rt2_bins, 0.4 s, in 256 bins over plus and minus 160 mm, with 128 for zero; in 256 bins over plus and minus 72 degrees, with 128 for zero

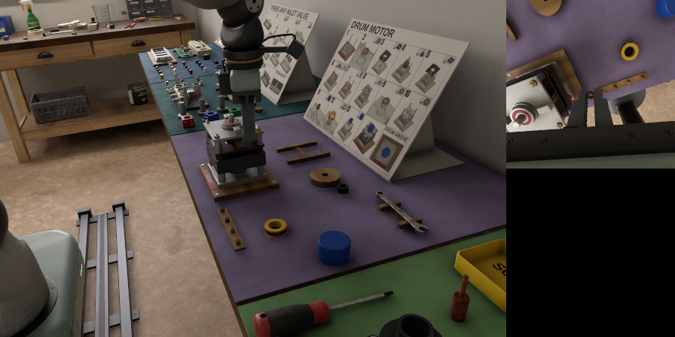R 485 107 155, 0 0 -100, -27 -96 0, 9. Camera 300 -566 442, 24 86 -46, 95 -30 -7

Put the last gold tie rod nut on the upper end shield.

0 104 212 130 128 128 169 254
